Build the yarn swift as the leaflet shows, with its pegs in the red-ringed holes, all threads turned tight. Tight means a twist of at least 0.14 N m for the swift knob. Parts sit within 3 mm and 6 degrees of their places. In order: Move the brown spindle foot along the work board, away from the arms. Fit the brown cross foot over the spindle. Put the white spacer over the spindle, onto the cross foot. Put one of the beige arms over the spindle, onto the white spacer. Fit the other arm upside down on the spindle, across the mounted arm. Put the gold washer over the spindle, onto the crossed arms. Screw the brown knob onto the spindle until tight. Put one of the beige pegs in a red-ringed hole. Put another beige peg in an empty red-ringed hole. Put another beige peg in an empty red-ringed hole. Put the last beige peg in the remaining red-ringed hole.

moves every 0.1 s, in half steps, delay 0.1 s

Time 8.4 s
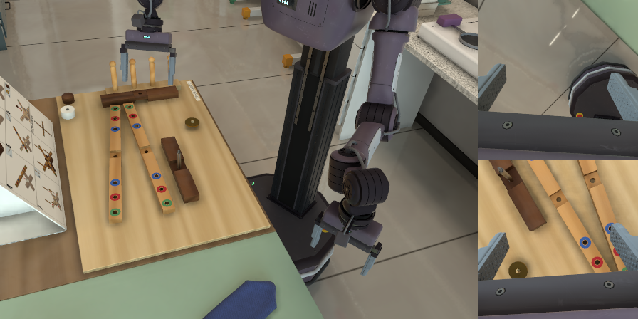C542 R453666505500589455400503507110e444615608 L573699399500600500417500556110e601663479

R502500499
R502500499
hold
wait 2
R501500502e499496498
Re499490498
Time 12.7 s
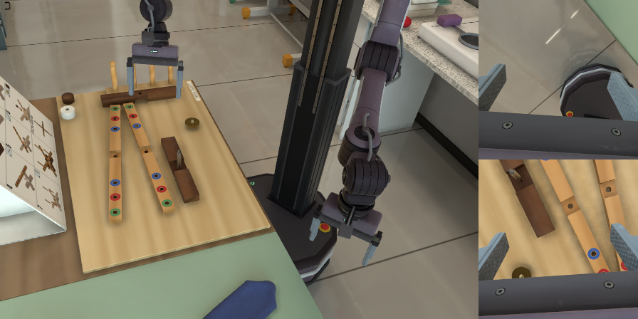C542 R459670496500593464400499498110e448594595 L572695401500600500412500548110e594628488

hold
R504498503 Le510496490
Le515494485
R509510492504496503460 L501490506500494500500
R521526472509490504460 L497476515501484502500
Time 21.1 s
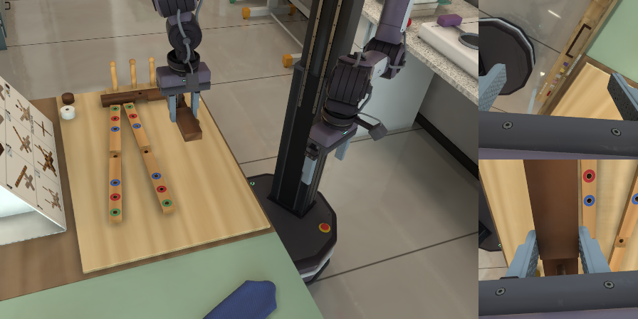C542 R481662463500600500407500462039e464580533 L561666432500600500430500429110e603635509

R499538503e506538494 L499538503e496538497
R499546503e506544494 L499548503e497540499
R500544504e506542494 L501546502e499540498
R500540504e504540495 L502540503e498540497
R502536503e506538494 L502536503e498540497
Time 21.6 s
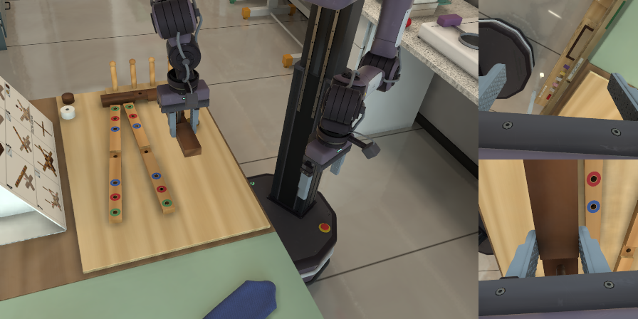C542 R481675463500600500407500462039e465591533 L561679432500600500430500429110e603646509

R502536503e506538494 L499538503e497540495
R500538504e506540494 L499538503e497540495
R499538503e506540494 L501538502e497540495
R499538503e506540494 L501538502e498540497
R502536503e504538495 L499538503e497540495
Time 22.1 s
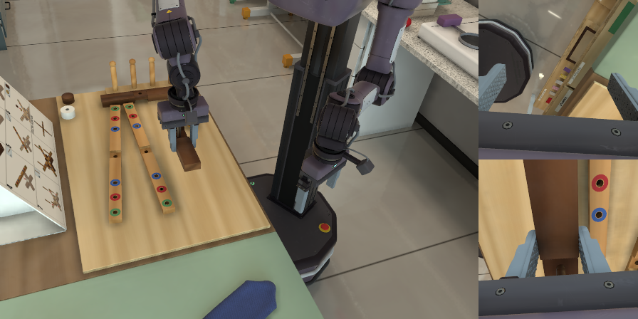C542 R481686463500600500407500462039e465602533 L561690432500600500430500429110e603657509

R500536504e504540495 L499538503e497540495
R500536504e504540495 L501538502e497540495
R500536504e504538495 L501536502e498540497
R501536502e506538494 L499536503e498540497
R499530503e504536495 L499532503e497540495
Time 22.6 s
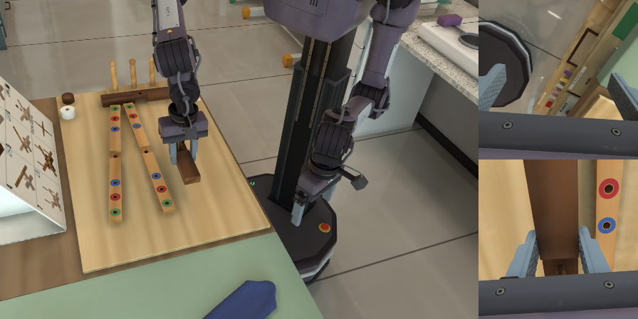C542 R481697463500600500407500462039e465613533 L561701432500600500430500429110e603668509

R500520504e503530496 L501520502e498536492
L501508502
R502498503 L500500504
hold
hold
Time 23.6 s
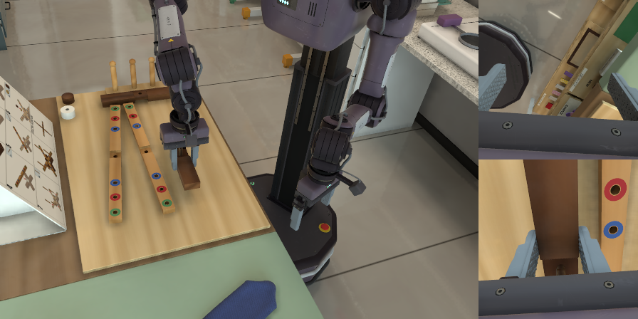C542 R483699465500600500406500467039e464618534 L561701432500600500430500429110e603673508

R504498507502504499500
hold
R501498502500500500500
hold
hold
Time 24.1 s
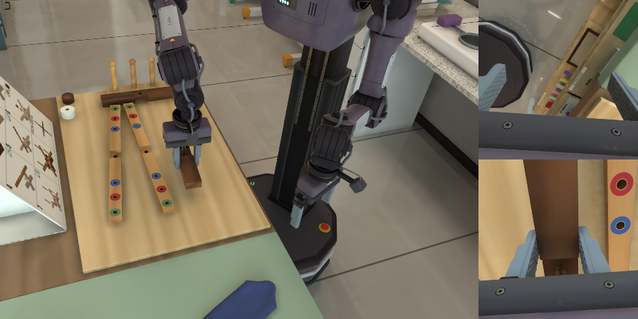C542 R483700465500600500405500469039e464618534 L561701432500600500430500429110e603673507

Re501492497
L501500502
R499498503e504494495 Le497494499
Re505492497 Le498486501
Re507490496 Le499482503
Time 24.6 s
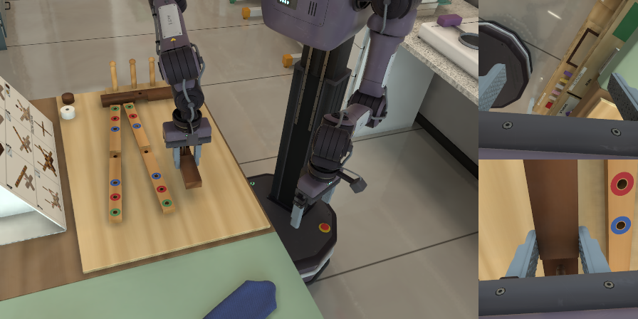C542 R483700465500600500405500469039e464617534 L561701432500600500430500429110e603671508

Re509488495 Le497478504
Re509484495 Le497474504
Re511482496 Le498470505
R501500502e511480496 Le497466506
Re513478495 Le497462504
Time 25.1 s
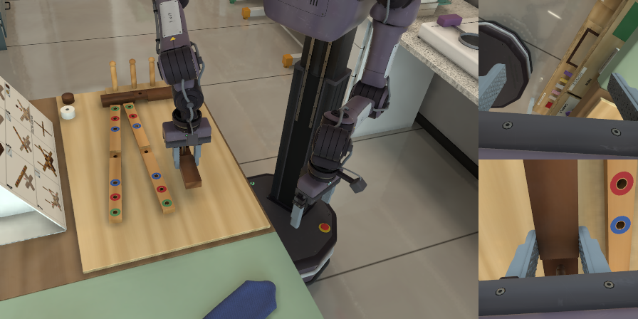C542 R483700465500600500405500469039e466612534 L561701432500600500430500429110e603664510

Re515478494 Le497460506
Re515476494 Le496460505
Re515476494 Le495460503
Re518476495 L499500503e495460503
Re519476494 Le495460503
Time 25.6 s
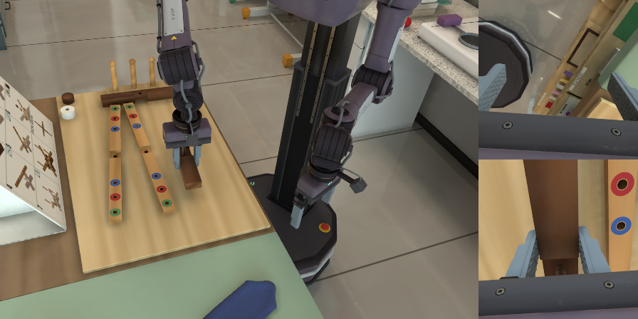C542 R483700465500600500405500468039e469606533 L561701432500600501430500429110e603653512

Re519478494 Le494460501
R500496504e519476494 Le493460499
Re523474492 Le495460498
Re525474491 Le494460497
Re526476490 Le494460497
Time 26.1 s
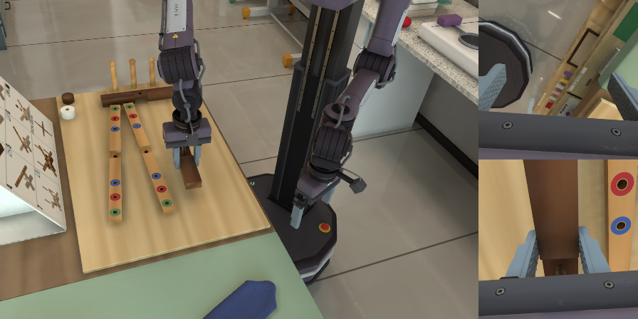C542 R483700465500600500405500469039e474599532 L561701432500600501430501429110e601642513

Re526478490 L501496502e493464495
Re523482492 Le493472492
Re521486493 Le494478494
R500494504e517490493 Le494482494
Re515492494 L499496503
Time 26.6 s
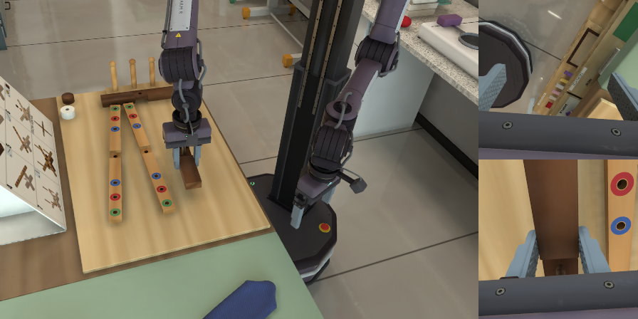C542 R483700465500600500405500468039e478595530 L561701432500600501430500429110e600635513

hold
hold
hold
R510496513500510500500 L502462503
R518496524500522500500 L502428503
R524496530500524500500 L499408503
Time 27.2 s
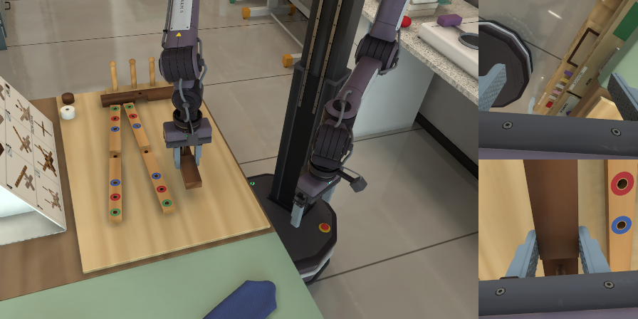C542 R485700466500600500404500474039e476596532 L561696432500600500430500429110e601634514

R521496529500524500500 L500406504
R514496529500526500500 L499410503
R507498528502528499500 L501420502
R503498530502528499500 L500440500
R502496529500528500500 L500462500
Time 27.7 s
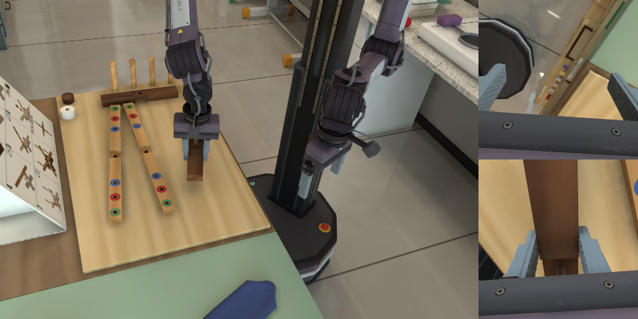C542 R489700473500600500400500499039e471599539 L561672432500600500430500429110e603634511

R493500529500528500500 L500482500
R483502528500528500500
R476502527500526500500
R475506525502526499500
R473524525502526499500
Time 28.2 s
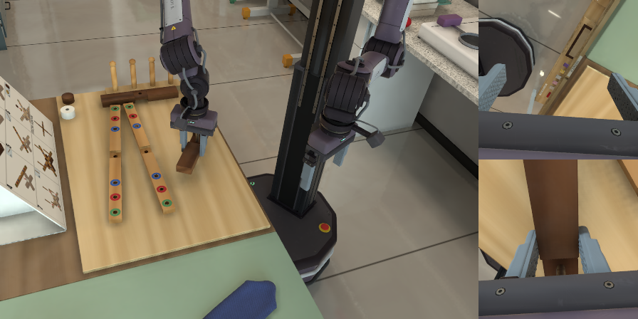C542 R485701480500600500403500525039e466602547 L561669432500600500430500429110e603634510

R474542524501524502500e503510510
R484540516501514502500
R494528506500506500500
R501516502
R502508503
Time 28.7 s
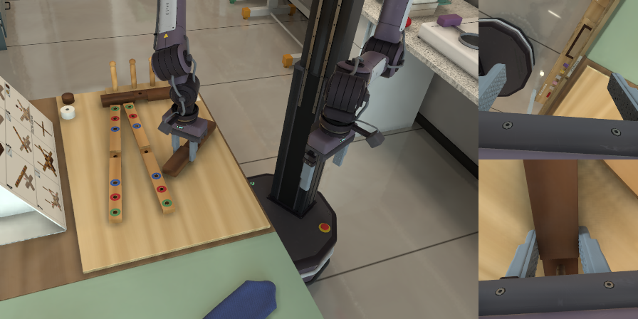C542 R480710484500600501408500539039e468605548 L561669432500600500430500429110e603634510

hold
R500502504
hold
hold
hold
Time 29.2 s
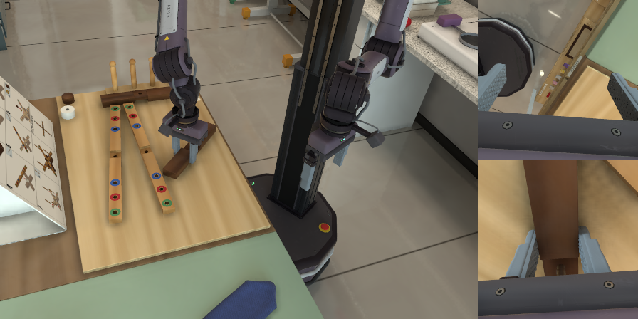C542 R480711484500600500408500539039e468605548 L561669432500600500430500429110e603634510

R501498502500500500500
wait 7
R501498502500500500515
hold
hold
hold
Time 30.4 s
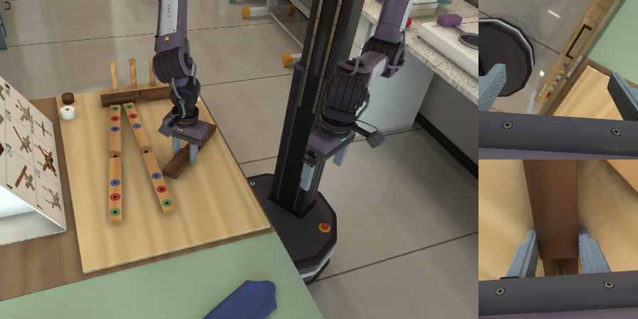C542 R480711484500600500408500539052e468605548 L561669432500600500430500429110e603634510

L501498502498500501460
R500492504 L499496498496502500460
R498484505 L496492489493504499460
R497464506 L492482470486510499500
R497438506 L489472451477514499500
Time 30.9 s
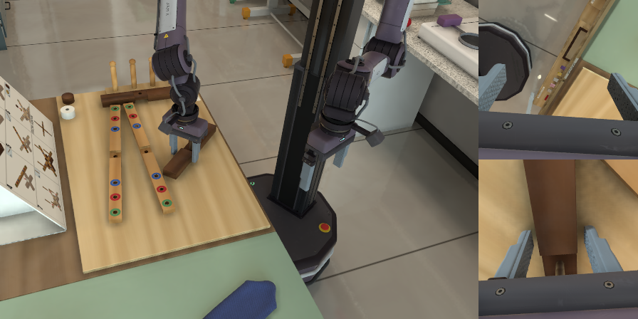C542 R480707484500600500408500539054e466604549 L560668428500600494427496432096e604634508

R482420517500506500497 L485462440469518499464
R463410532500512500500 L480456436466520501500
R440406552500520500500e438452553 L475450436464522502500
R419404568500526500500e426422560 L473446440464522502500
R409406579502530499500e428400563 L470444443466524501500
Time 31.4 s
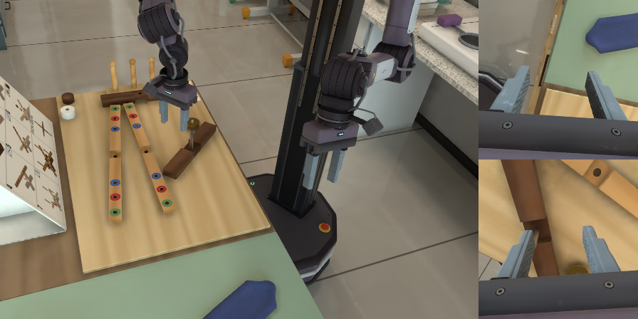C542 R468683494499600499414500552051e450591563 L554656410496593464416477451060e608632500

R406406582502532499500e439390571 L468442447468524500500
R408414581502532499500e457410579 L468440451468524500500
R408428581502530499500e475442585 L467442457467524502500
R408450581502530499500e488466580 L465440462469524501500
R407472580500532500500 L462440469470524501500
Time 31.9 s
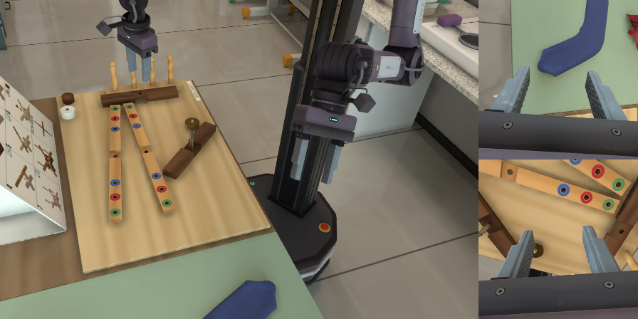C542 R442662516500600500433500574051e440571586 L544640397484579440408466480060e610630493

R409488579500532500500 L461440471470526501500
R409496579500530500500 L459440477471526502500
R413498574500528500500 L463442484473526501500
R419498568500528500500 L466448489477524499500
R438498553501522502500 L473460492482518501500
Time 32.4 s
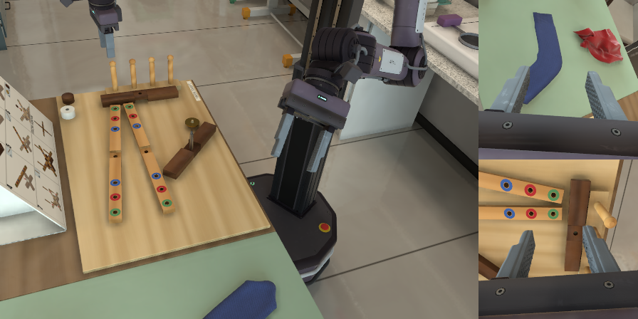C542 R417661537501600500457501590051e441568602 L533624391468562428407465511060e609629489

R461498536501514502500 L482474496489512501500
R482498517 L495488498494508501500
R497498506500502500500 L502496499
R503498501
hold
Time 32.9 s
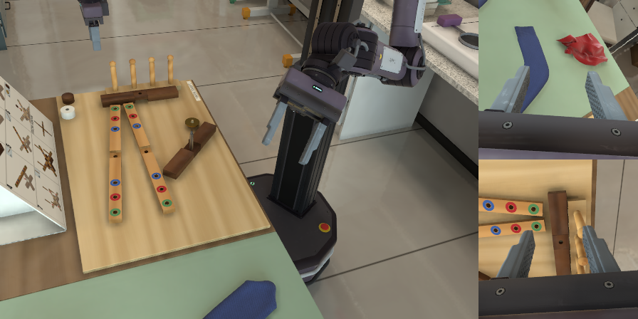C542 R411661542500600500463500593051e442568604 L530621391463557427408466520060e609629489

hold
hold
hold
R506498499 L506500499
L508500498
R506496499
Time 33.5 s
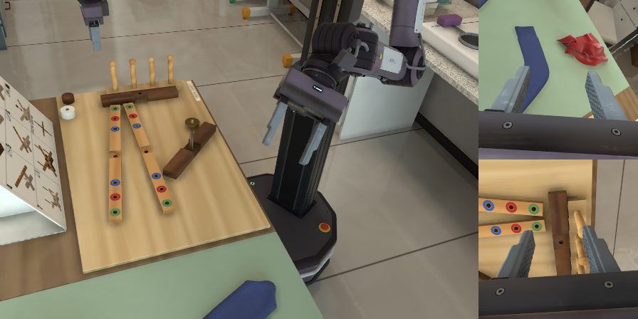C542 R412661541500600500463500593051e442568604 L530621390463557427408466519060e608629489

hold
hold
hold
R503504501 L505504502
R503514501e497510490 L504514500e502512492
R503524501e498524492 L504526500e501526490
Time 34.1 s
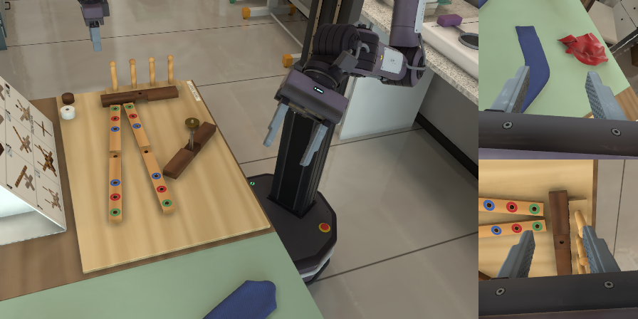C542 R412662541500600500463500593051e442569604 L531623390463557427408466519060e609630489

R503534498e499538494 L503536501e497536495
R503546501e498544492 L503546501e501538497
R503550501e498546492 L503550501e501540497
R503542501e499544494 L503544501e498540497
R503536501e499542494 L503538501e495540496
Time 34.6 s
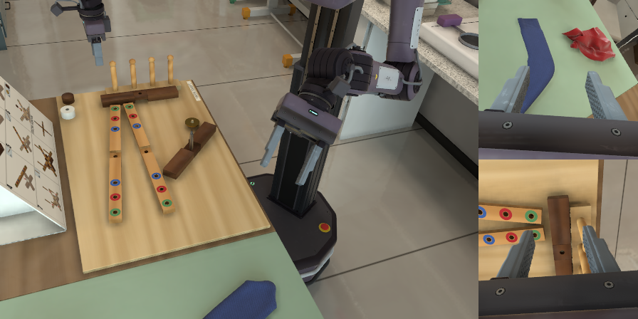C542 R412675541500600500463500593051e442580604 L531635390463557427408466519060e610641489

R503540501e499544494 L503540501e498540497
R503538501e499542494 L504538500e497540495
R503540501e499542494 L504540500e498540497
R504538500e499542494 L503538501e496540497
R504538500e499542494 L503538501e495540496
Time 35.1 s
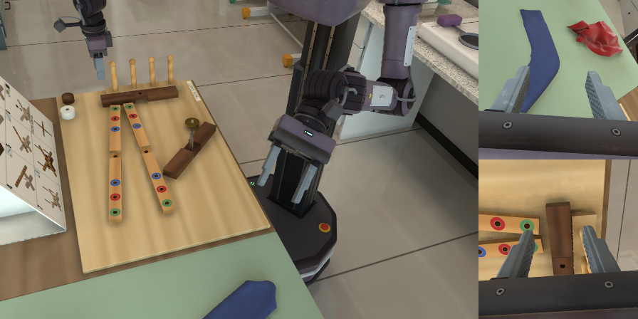C542 R412686541500600500463500593051e442591604 L531646390463557427408466519060e610652489

R503536501e499542494 L503538501e495540496
R503538501e499542494 L504540500e498540497
R503540501e499544494 L503540501e498540497
R503536501e500542496 L503538501e495540496
R503526501e498540497 L503528501e493540495
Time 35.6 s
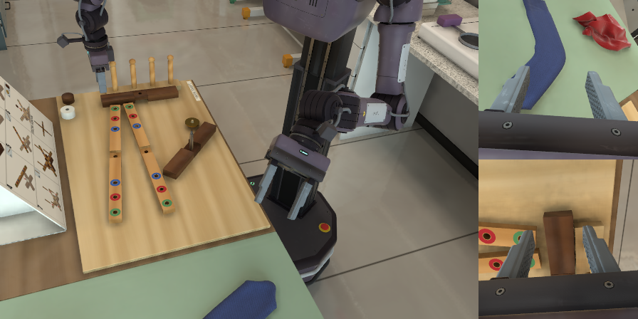C542 R412697541500600500463500593051e442602604 L531658390463557427408466519060e610663489

R503514501e498528497 L504516503e492528493
R503504501 Le495510496
hold
L504500500
hold
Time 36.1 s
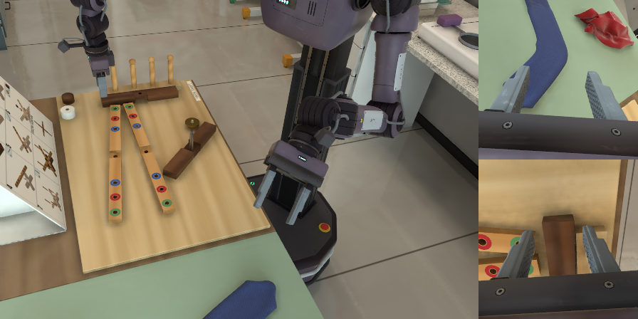C542 R412699541500600500463500593051e442606604 L531659391463557427408466519060e609667489

hold
R503504501
R503512501
R503524501
R500532500
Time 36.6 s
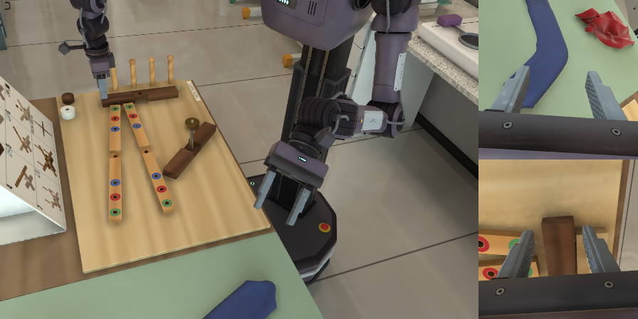C542 R412702541500600500463500593051e442607603 L531660390463557427408466519060e609667489

R500536500
R502534499
R502524499
R503514501
R503506501
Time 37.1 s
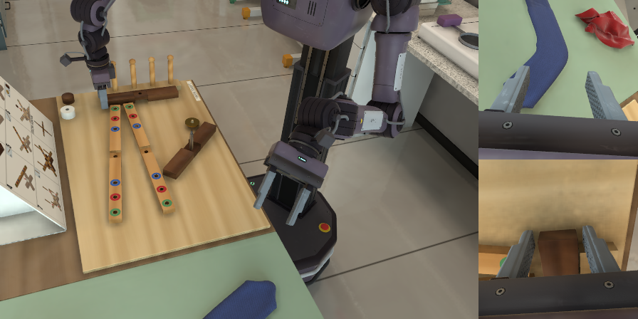C542 R411710541500600500463500593051e441610601 L531660390463557427408466519060e609667489

hold
hold
R503498501501502502460
R503498501501502502460
R503498501500500500460
hold
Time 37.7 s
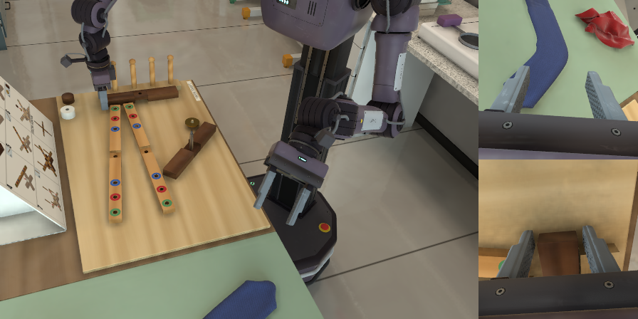C542 R411711541500600500463500593046e441610601 L531660390463557427408466519060e609667489

R503498501500500500460
hold
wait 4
R498496497
R490496494
R480496488
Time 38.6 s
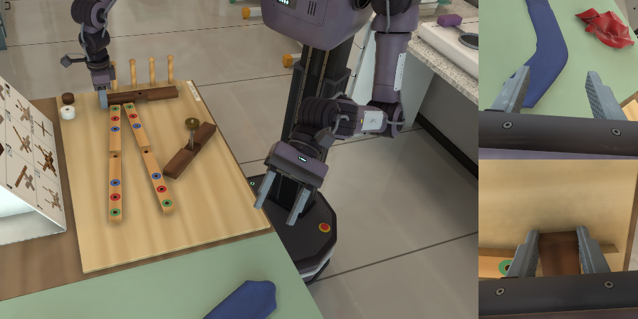C542 R411711540500600500463500593039e441610600 L531660390463557427408466519060e609667489

R471496484
R464496481
R460496481
R462496482
R468496484
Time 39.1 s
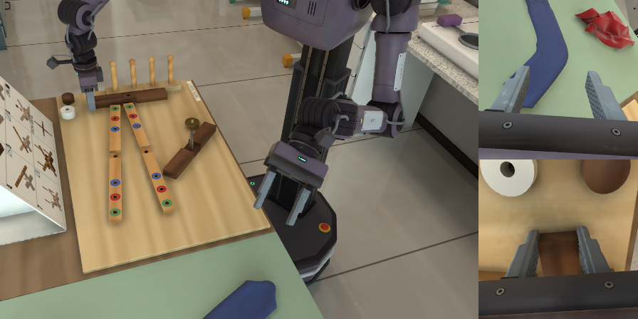C542 R401710536500600500463500593039e440612590 L531660390463557427408466519060e609667489

R478498489
R487498493500500500510
hold
hold
R503496501
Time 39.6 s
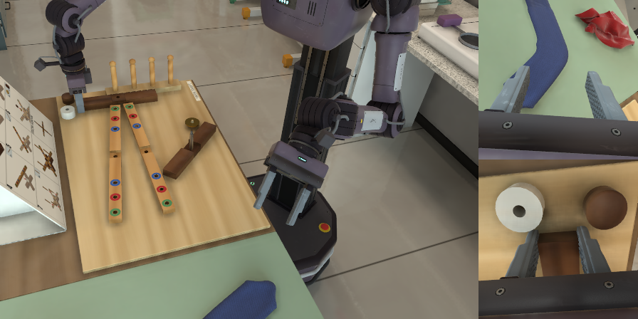C542 R396711533500600500463500593039e440612585 L531660390463557427408466519060e609667489

hold
hold
R505498502
R512498505
R521498509
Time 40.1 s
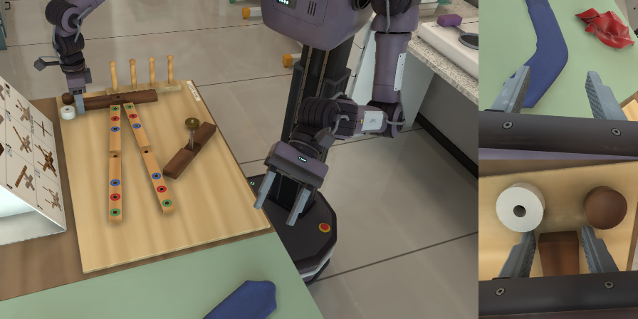C542 R396710534500600500463500593049e440612586 L531660390463557427408466519060e609667489

R537498516
R551498522
R557500523e503492542
R556498522e504488539
R542498518
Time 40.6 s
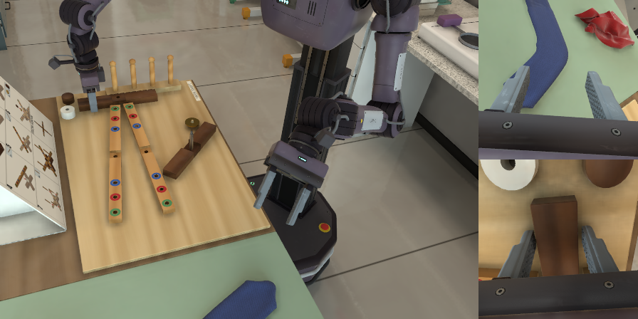C542 R407711538500600500463500593049e441610598 L531659391463557427408466519060e609667489

R525498509
R514500504500500500500
hold
hold
R503496501
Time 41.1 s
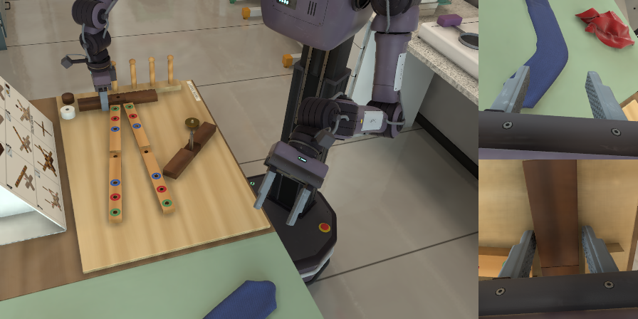C542 R412711540500600500463500593049e441610600 L531660390463557427408466519060e609667489

R503496501500500500460
R503498501500500500460
R503498501500500500460
hold
R503498501500500500460
hold
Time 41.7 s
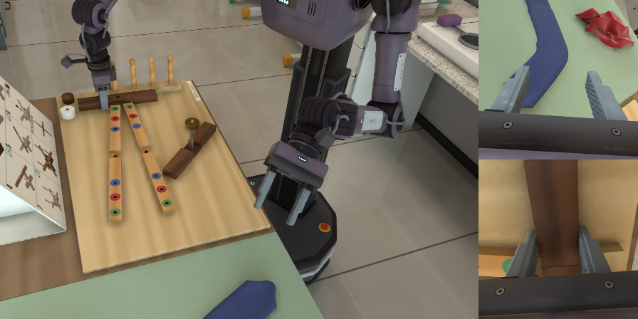C542 R412711540500600500463500593039e441610600 L531660390463557427408466519060e609667489

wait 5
R503488501
R503478501
R502458499
R506442499
R520430491
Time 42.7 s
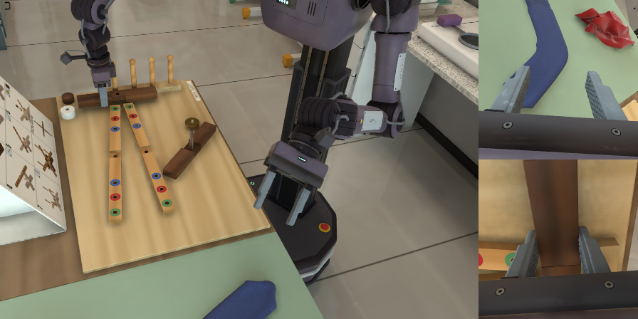C542 R412705540500600500463500593039e441607603 L531660390463557427408466519060e609667489

R535428480
R557434466
R573444454500496500500e493484476
R582462450500486500500e490476462
R585480448500472500500e490470453
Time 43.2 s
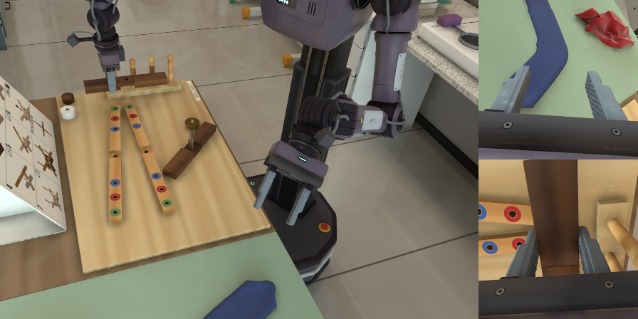C542 R425688531499600500461500592039e440602600 L531659390463557427408466519060e609667489

R586492449500454500500e490468446
R586496449499440498500e494468439 Le499498498
R584498450499432498500e499470432
R584498450500428500500e502480426
R585496448500428500500e504478422 Le495500496
